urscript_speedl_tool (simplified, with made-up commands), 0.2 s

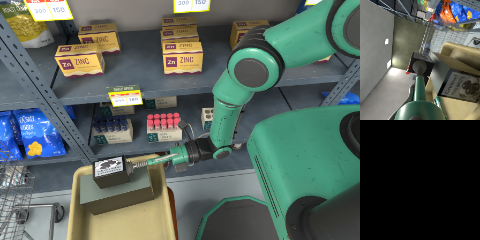R -150 560 264, -97 3 -25, -6 94 34, 0. Camera 1480, 0 79 61, 100 0 0

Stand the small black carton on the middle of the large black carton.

speedl(in_tool([-0.020, 0.028, 0.014, 0.02, -0.01, -0.01]), a=5)
rq_move(255)
